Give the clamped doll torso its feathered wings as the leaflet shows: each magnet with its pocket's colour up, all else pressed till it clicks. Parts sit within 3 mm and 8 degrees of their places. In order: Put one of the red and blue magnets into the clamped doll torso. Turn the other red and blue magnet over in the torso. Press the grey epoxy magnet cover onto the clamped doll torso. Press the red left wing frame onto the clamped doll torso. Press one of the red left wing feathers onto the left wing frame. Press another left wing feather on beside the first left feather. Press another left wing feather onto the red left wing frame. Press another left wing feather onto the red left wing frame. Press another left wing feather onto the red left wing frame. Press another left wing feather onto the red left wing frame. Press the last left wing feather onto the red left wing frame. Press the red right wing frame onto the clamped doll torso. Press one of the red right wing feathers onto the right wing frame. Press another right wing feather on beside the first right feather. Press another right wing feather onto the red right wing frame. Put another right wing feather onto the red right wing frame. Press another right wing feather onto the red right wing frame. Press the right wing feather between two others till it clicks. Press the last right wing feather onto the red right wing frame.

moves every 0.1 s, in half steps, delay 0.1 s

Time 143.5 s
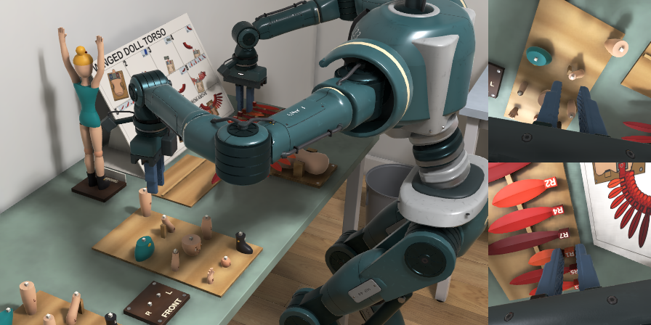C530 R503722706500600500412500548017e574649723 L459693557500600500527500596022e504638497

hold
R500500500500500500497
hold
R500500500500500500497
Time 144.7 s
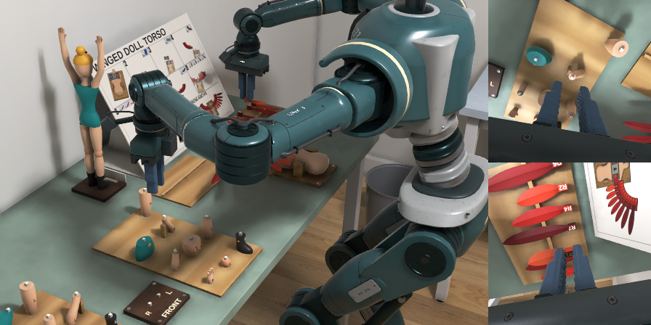C530 R505710703500600500412500548011e576644725 L459693558500600500527500596022e504638497

R529458448500498500500
R536474437498496500500e502484502
R544488425500496498500e502488502
R547496417500496498500e496496499
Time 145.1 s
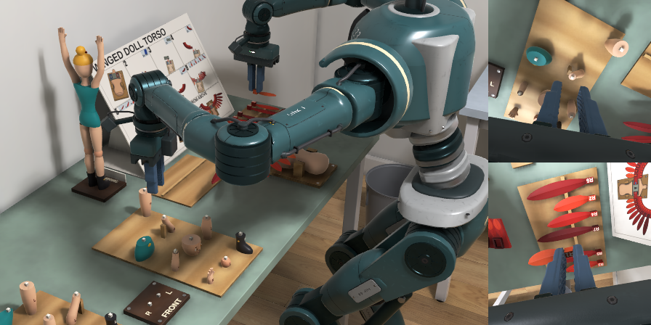C530 R511700691499600500411499546011e577640726 L459693558500600500527500596022e504638497

R549502413e487504494
R551504410500496500500e478504489
R551500410500494500500e472500486
R549498415
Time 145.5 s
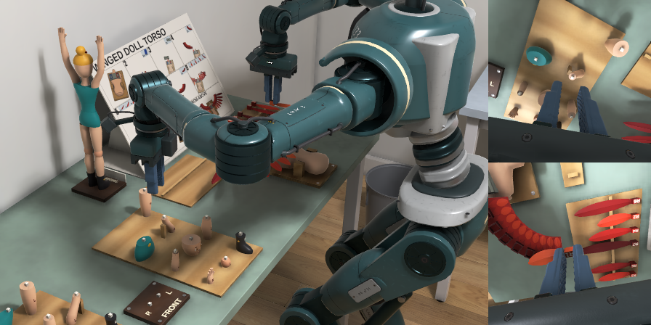C530 R522700672500600501410499543011e575640725 L459693557500600500527500596022e504637497

R544502423500496498500
R538502434
R531502447498498498500
R523506461498498500500
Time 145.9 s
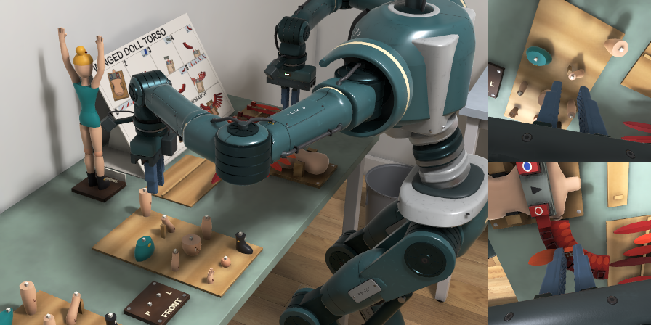C530 R531700654500600501409500541011e567640720 L459693558500600500527500596022e504637497

R515512474
R506512487
R501506496
hold
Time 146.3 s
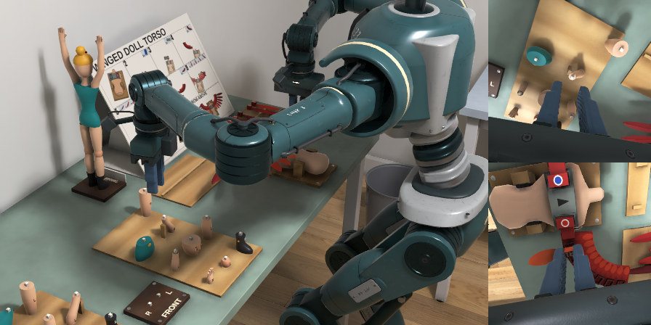C530 R535702648500600500408500540011e563642718 L459693557500600500527500596022e504637497

R500500500
hold
R500504502500498498494
R501508504500498498494
R501508504500498498494
R500506502
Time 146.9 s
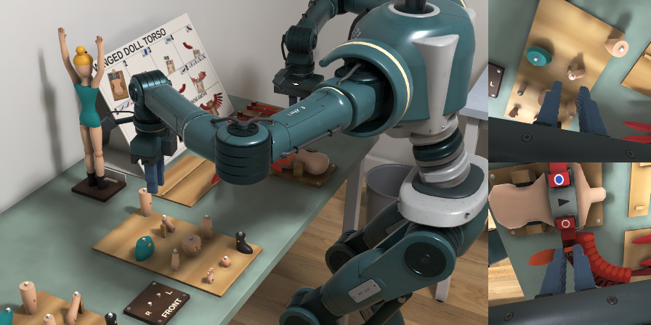C530 R535703648501600500408501539010e563643718 L459693557500600500527500596022e504637497

R500506500
R500508500
R500508498
R500510498
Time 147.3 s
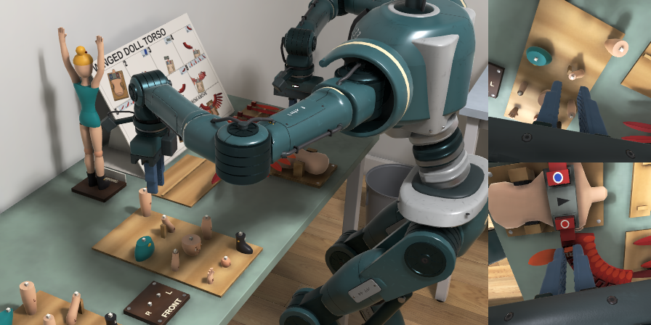C530 R535705649501600500408501538010e564644718 L459693557500600500527500596022e504637497

R500512500
R500516500
R500518500
hold
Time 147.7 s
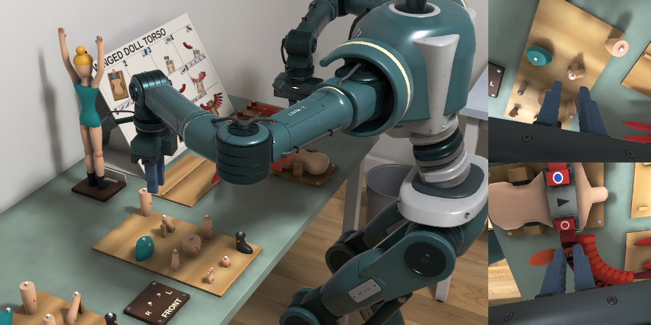C530 R535705649501600500408501538010e564644718 L459693557500600500527500596022e504637497

R500512500
R500504500
R500500500500500500500
R500496500
hold
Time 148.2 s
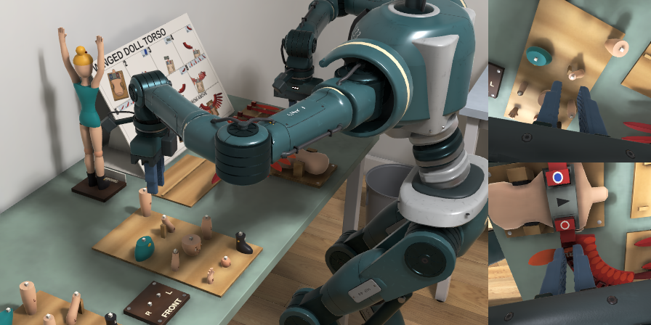C530 R535705649501600500408501538010e564644718 L459693557500600500527500596022e504638497

hold
R500496500500500500515
hold
hold
R500500500
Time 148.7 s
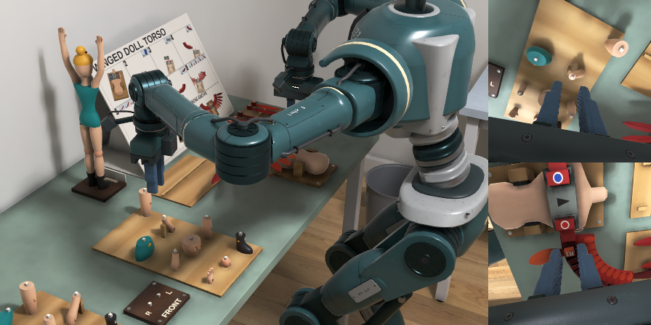C530 R535705649501600500408501538025e564644718 L459693557500600500527500596022e504637497

R500492500
R498478502
R491474509
R478482517500502500500
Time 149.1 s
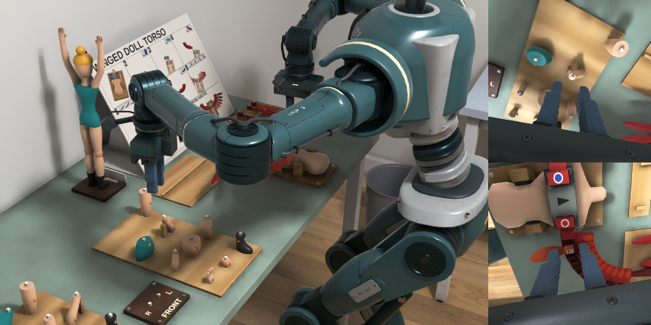C530 R535703649501600500408501538025e564643718 L459693557500600500527500596022e504637497

R466492529
R453500543500504500500
R442502552e513492510
R431504560500504500500e509494507
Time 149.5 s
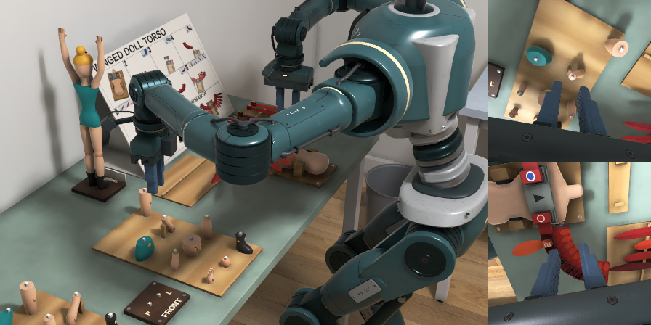C530 R528700655501600500408501540025e566641720 L459693557500600500527500596022e504637497

R424504567500506502500e507496505
R423504569500506502500
R422506567
R426512564502504500500
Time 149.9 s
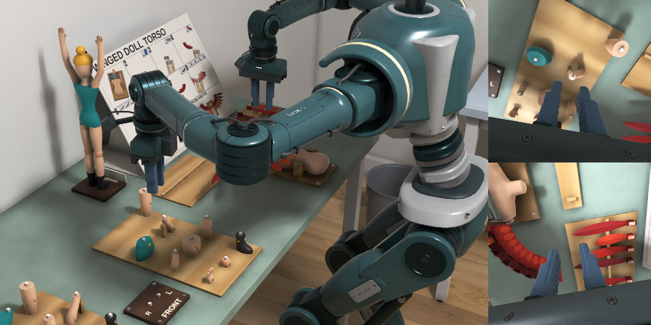C530 R512701670501600499410501544025e567640720 L459693558500600500527500596022e504638497

R433526557
R446542546500504502500
R458552536
R469556526500502502500
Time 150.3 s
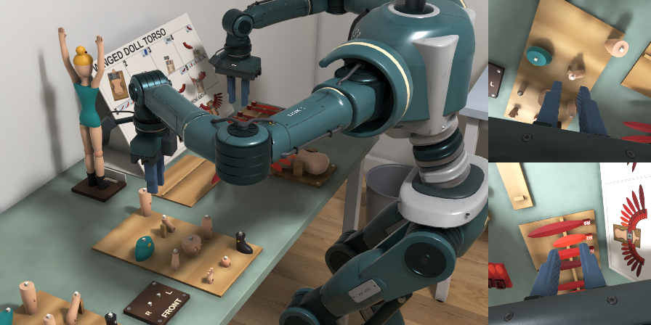C530 R497707683501600500411501546025e563644717 L459693557500600500527500596022e504638497

R480552517e490518489
R489540508
R496524501
hold
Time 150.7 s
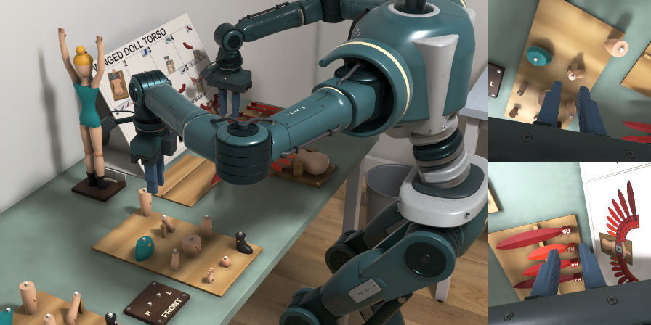C530 R493718687501600500412501547025e561648715 L459693558500600500527500596022e504637497

R500502500
hold
hold
R503508504
R505514505500502500500
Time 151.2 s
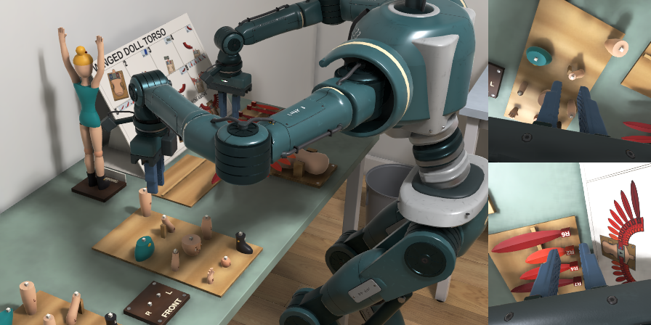C530 R493719687500600500412500547025e561649715 L459693557500600500527500596022e504637497

R503516506
R501514504
R500508500
hold
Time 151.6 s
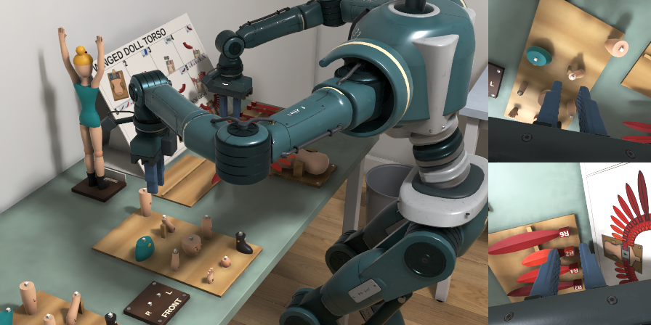C530 R493722688500600500412500548025e561650715 L459693558500600500527500596022e504637497

R500500500
hold
R500500500500500500497
hold
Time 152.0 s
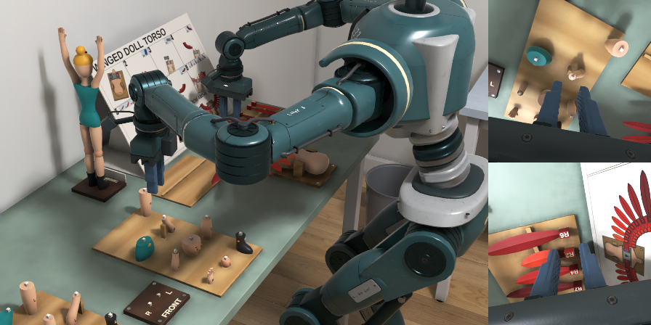C530 R493722688500600500412500548025e561651715 L459693557500600500527500596022e504637497

R500500500500500500497
R500500500500500500497
R500500500500500500497
R500500500500500500497
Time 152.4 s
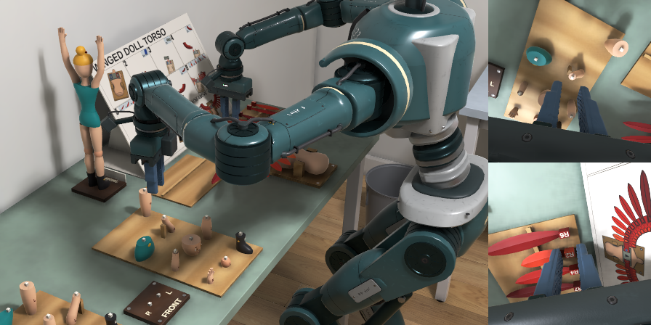C530 R493722688500600500412500548019e561651715 L459693558500600500527500596022e504637497

R500500500500500500497
R500500500500500500497
R500500500500500500497
R500500500500500500497
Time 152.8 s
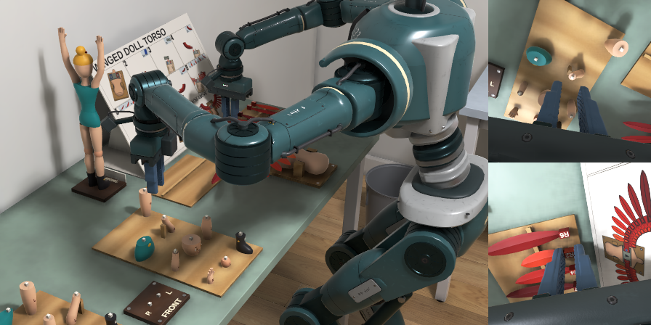C530 R493722688500600500412500548013e561651715 L459693557500600500527500596022e504637497

R500500500500500500497
hold
R500498500
R500486500
R502470500
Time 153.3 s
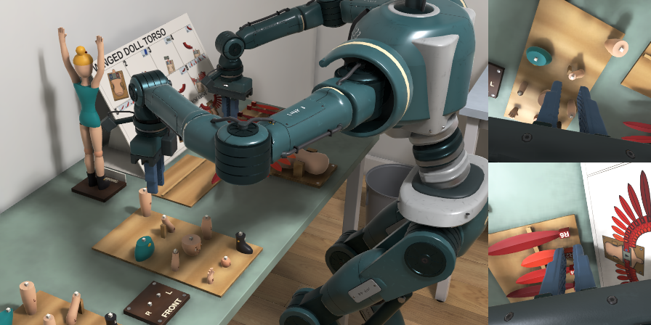C530 R493722688500600500412500548011e561651715 L459693557500600500527500596022e504637497

R507458495
R515450488500498500500
R524442483500496500500
R529438478500494500500
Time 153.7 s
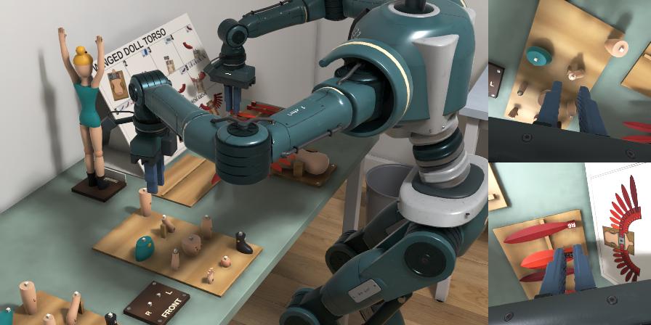C530 R495712686500600500412500547011e563647717 L459693558500600500527500596022e504637497

R537448473500492500500e518468516
R542460466500490500500
R551476459500490498500
R558490454500490498500
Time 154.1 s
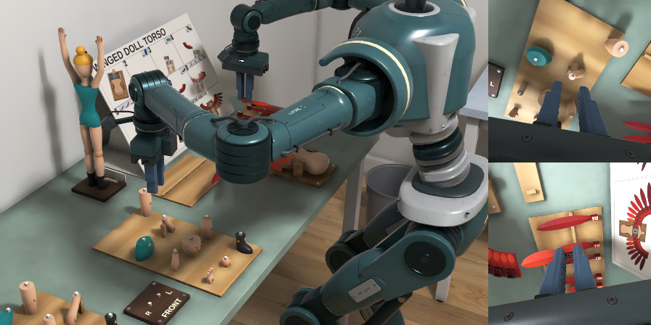C530 R504701679499600500409499541011e567640720 L459693557500600500527500596022e504637497

R566496449500486500500
R573500444500484500500
R573502442500486498500e504494503
R569502444500486498500e498496498
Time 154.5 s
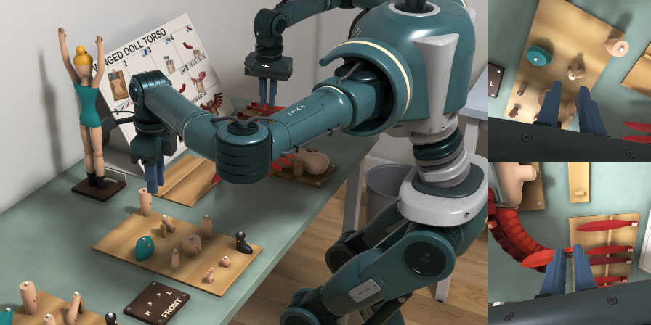C530 R517700669499600500405499532011e570641722 L459693557500600500527500596022e504637497

R562500451500488498500
R555500458500490498500
R546504464500490498500
R534506471500492500500
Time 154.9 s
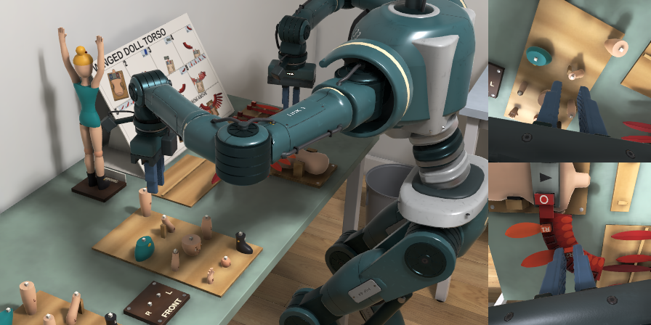C530 R532700657500600501403500522011e569640722 L459693558500600500527500596022e504638497

R522510483500496500500
R513512490
R505508495
hold
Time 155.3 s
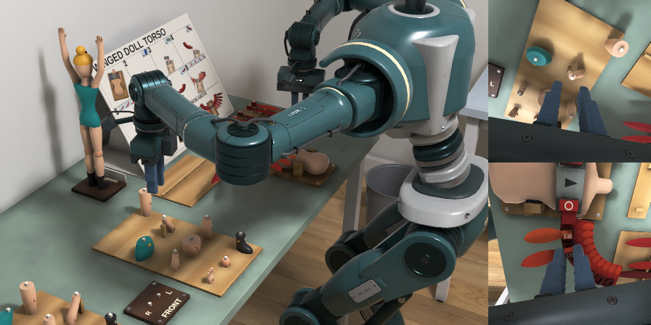C530 R537702653500600501402500520011e568642721 L459693558500600500527500596022e504638497

hold
R500506500498498498494
R500510500498496498494
R500508502498498500495
R500506502
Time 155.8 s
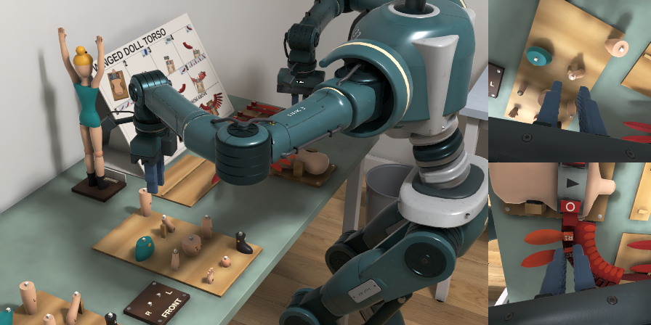C530 R537704653501600500402501518010e568643721 L459693558500600500527500596022e504638497

R500506500
R500508500
R500510500
R500512500
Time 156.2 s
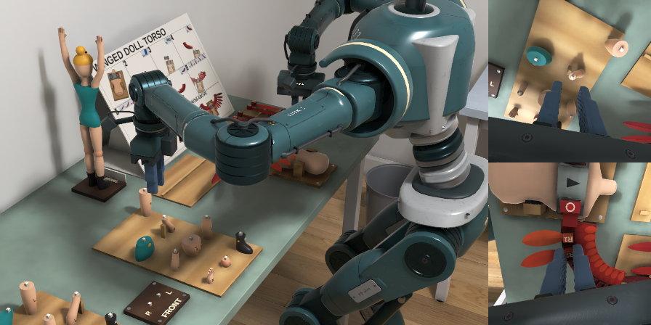C530 R537705653500600499402500518010e569644721 L459693557500600500527500596022e504638497

R500516500
R500520500500500498500
R502516498
hold
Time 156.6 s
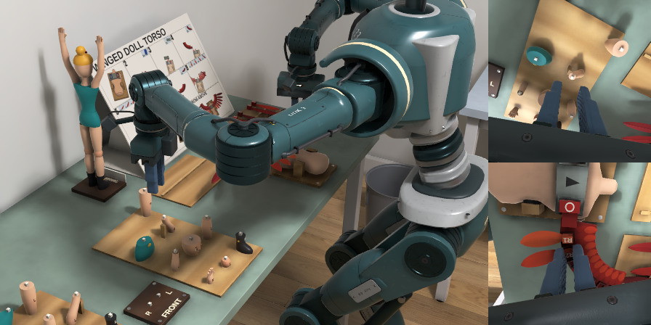C530 R537706653500600499402500518010e569644721 L459693557500600500527500596022e504638497

R502508498
R502502498
R500498498
R500496498
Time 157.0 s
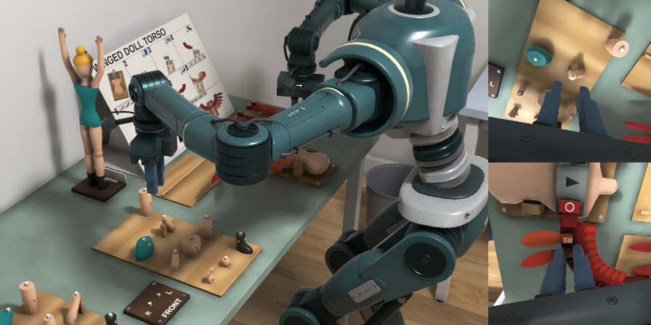C530 R537706653501600500402501518010e569644721 L459693558500600500527500596022e504638497

hold
hold
R500496498500500500515
hold
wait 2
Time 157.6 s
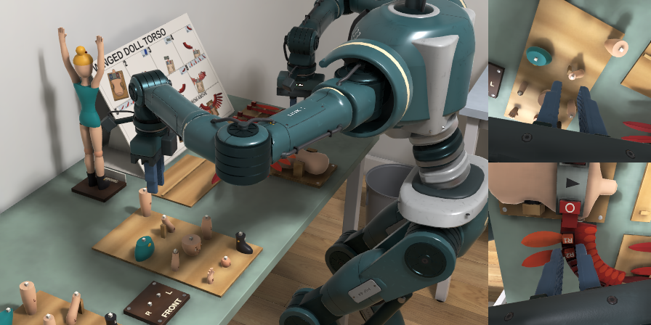C530 R537705653501600500402501518022e568644721 L459693557500600500527500596022e504638497

R500492502
R501478504
R496474513500502500500
R489482524500504500500
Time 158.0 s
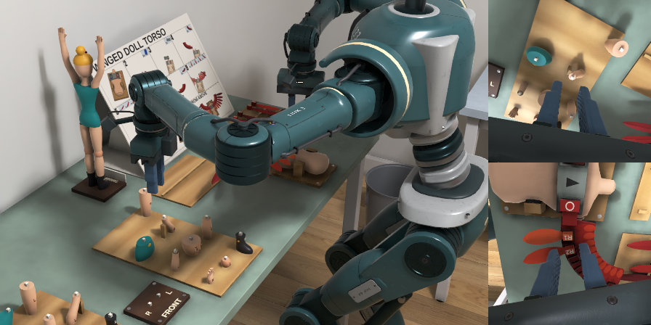C530 R537703654501600500402501518025e569643721 L459693557500600500527500596022e504638497

R481492539500506500500
R473500556500508500500e533490518
R467502571500508500500
R463502582500510500500
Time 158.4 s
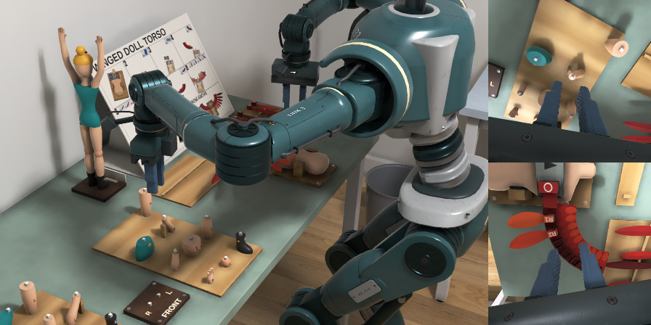C530 R533700662501600500403501523025e574640725 L459693558500600500527500596022e504638497

R460504590500514500500
R456504595500514500500
R456504595500512502500
R457504597500514502500
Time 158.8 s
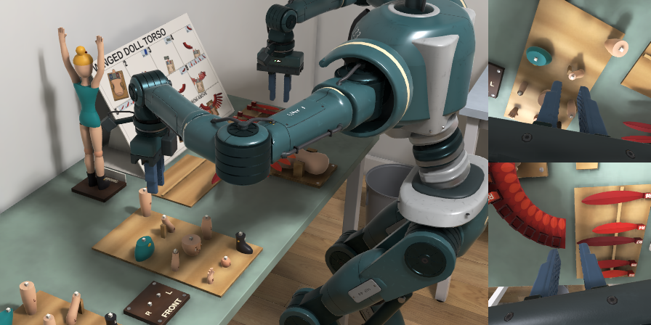C530 R524701682501600499405501532025e583640728 L459693558500600500527500596022e504638497

R456506595502514500500
R458510590502512500500e496498499
R460522580502510502500e492500497
R469538567500510502500
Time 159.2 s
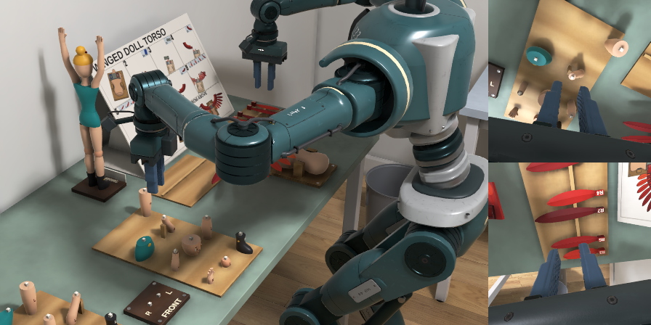C530 R515703703501600499409501541025e584641729 L459693558500600500527500596022e504637497

R476550550500508500500
R480556535
R487550522502502502500
R493540511
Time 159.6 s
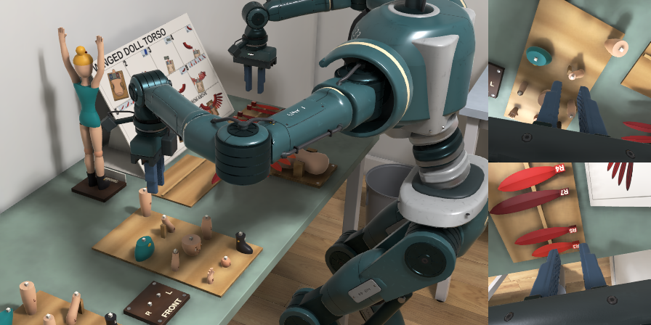C530 R509713715501600499411501546025e582645728 L459693558500600500527500596022e504638497

R498526502
R500510500
hold
R500500500
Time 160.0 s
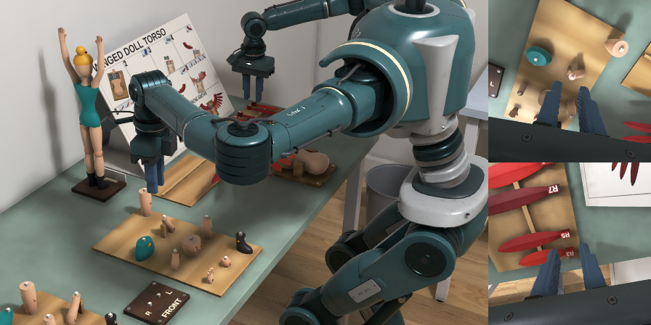C530 R509719717500600500411500546025e581647727 L459693558500600500527500596022e504638497

hold
R500504502500502500500
R505508505
R505512505498502500500
R503514504
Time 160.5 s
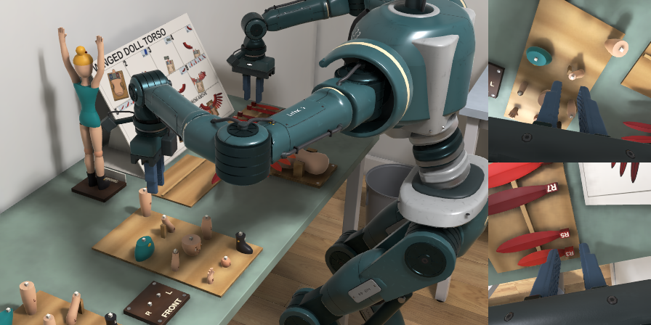C530 R509720718500600500412500547025e581648727 L459693557500600500527500596022e504638497

R500510502
hold
R500502500
hold
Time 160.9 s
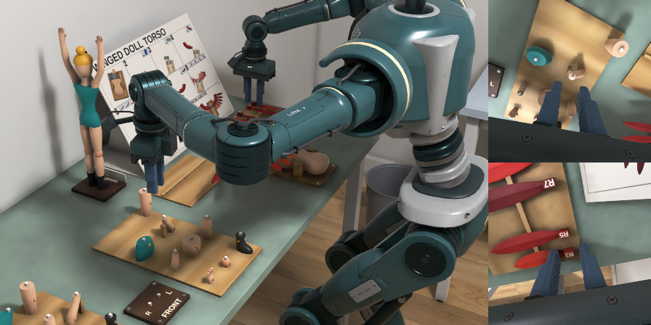C530 R509722718500600499412500548025e582649727 L459693557500600500527500596022e504638497

hold
R500500500500500500497
hold
hold
R500500500500500500497
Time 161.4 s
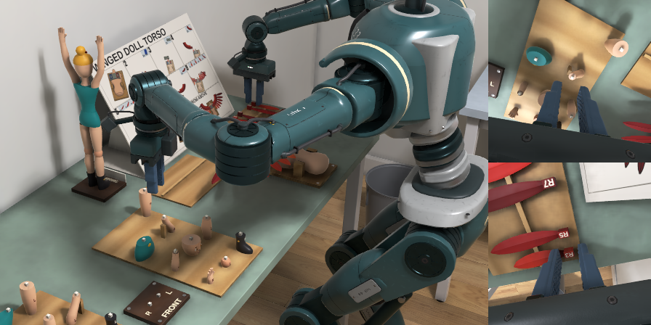C530 R509722718500600499412500548022e581649727 L459693558500600500527500596022e504638497

hold
R500500500500500500497
hold
R500500500500500500497
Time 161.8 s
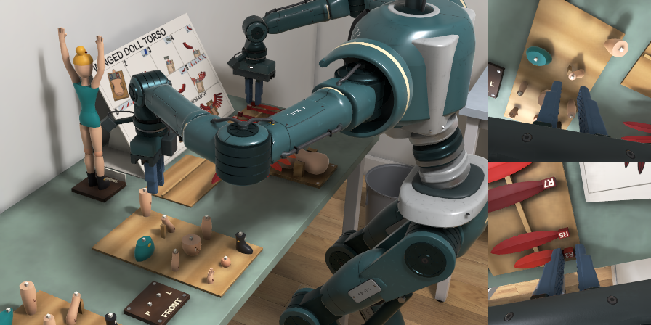C530 R509722718500600499412500548016e581649727 L459693558500600500527500596022e504638497

hold
R500500500500500500497
hold
R500500500500500500497
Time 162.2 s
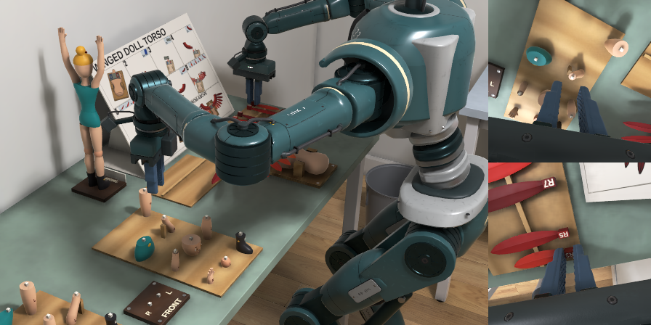C530 R509722718500600499412500548011e581649727 L459693557500600500527500596022e504638497

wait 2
R502492500
R502478500
R501462496
R504452487500498500500
R511444478502494500500e509468507
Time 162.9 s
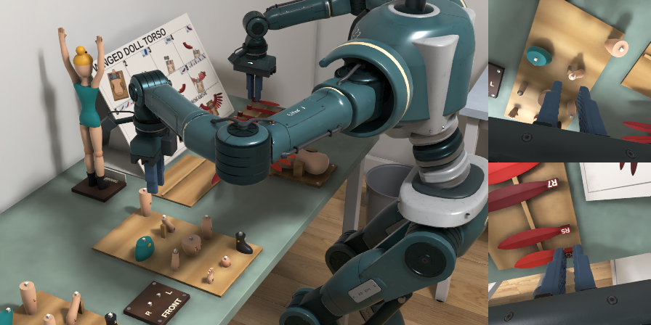C530 R510718718500600499412500548011e582647728 L459693558500600500527500596022e504638497

R516438470502492500500
R519442461500490500500
R522454457498488500500
R525470448498486498500
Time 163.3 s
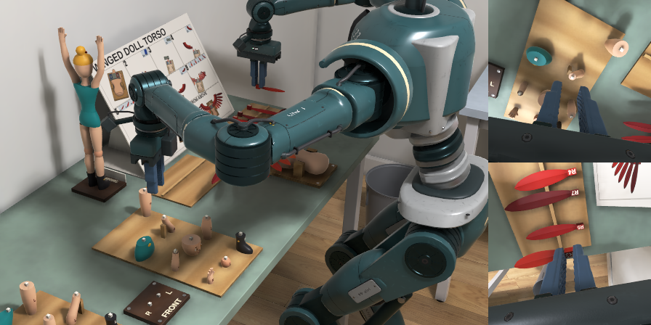C530 R513705711499600500410499543011e585641729 L459693557500600500527500596022e504638497

R530486437500486498500
R533496427500484500500
R538498420500480500500
R541500414500478498500
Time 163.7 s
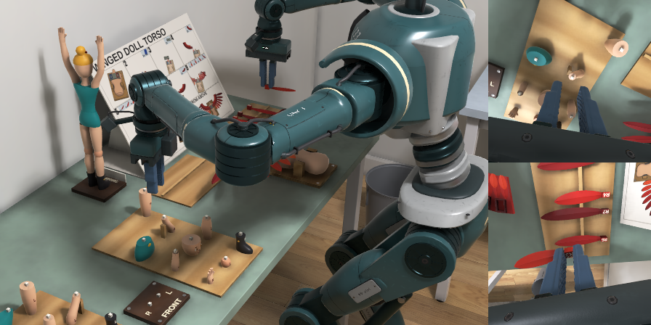C530 R519700697499600500405500532011e587640730 L459693557500600500527500596022e504638497

R543500412500478498500e481494494
R541500414498478500500
R538500420498480500500
R535502427500482498500
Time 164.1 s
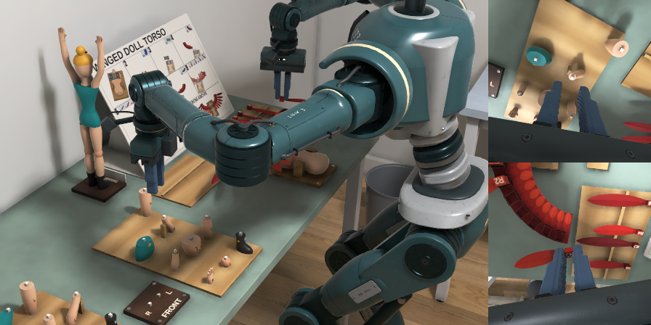C530 R528700678500600500401500515011e583639728 L459693557500600500527500596022e504638497

R532502435500484498500
R525500446500486500500
R520502457498490500500
R516506468498492500500
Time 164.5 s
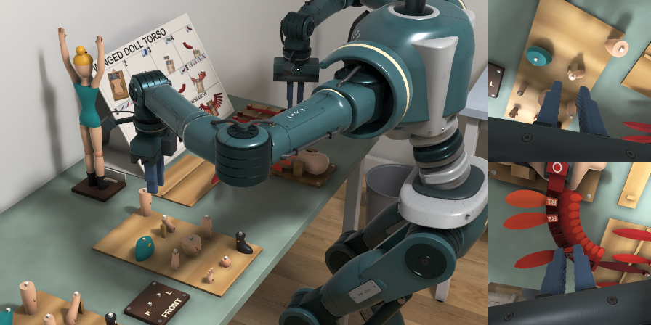C530 R534700663500600500400500503011e576640725 L459693558500600500527500596022e504638497

R509512479
R505512489500498500500
hold
hold
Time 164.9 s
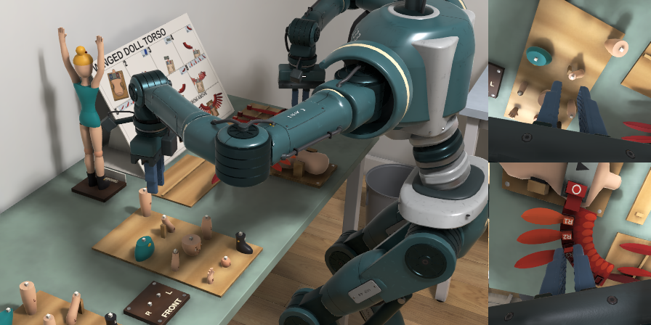C530 R537702658500600499400500499011e573641724 L459693558500600500527500596022e504638497

R500500500
hold
R500504502498500498494
R501508504494498497494
R501508504494500499494
R500506500498500500500
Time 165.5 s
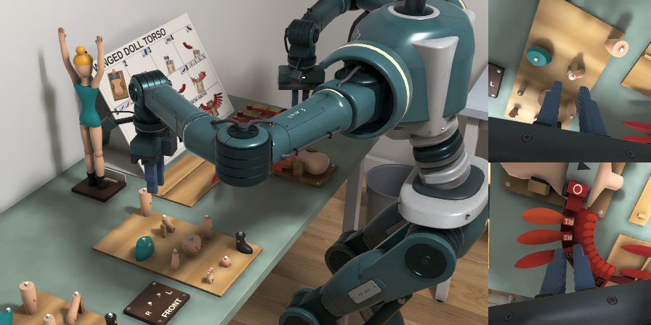C530 R537703658501600497400501498011e574642724 L459693557500600500527500596022e504638497

R500506500
R500506500
R500508500
R500512500
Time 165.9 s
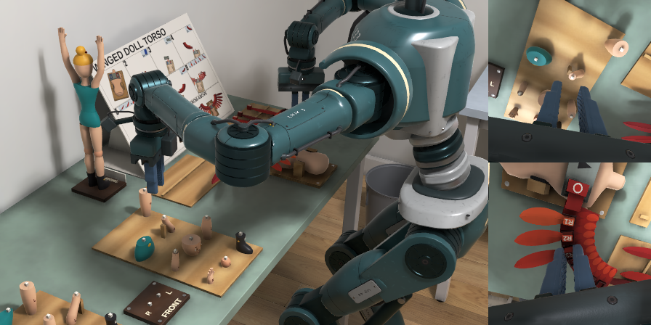C530 R537704658501600496400501498010e575643725 L459693557500600500527500596022e504638497

R500514500
R500516500
R500518500
hold
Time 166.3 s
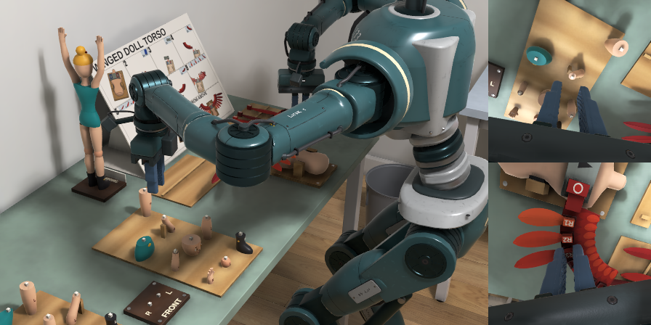C530 R537706658500600496400500498010e575644725 L459693557500600500527500596022e504638497

R500512500
R500504500
R500498500
R500496500
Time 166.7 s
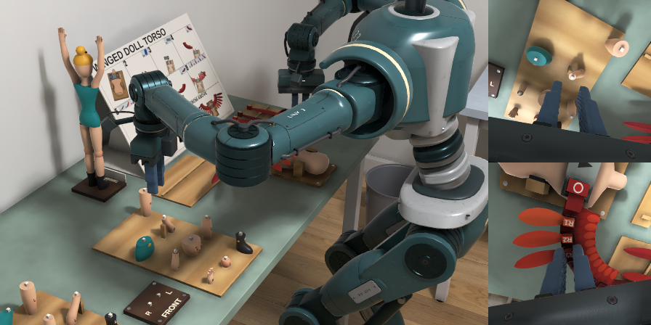C530 R537706658501600496400501498010e575644725 L459693557500600500527500596022e504638497

R500494500
hold
hold
R500494500498500500515
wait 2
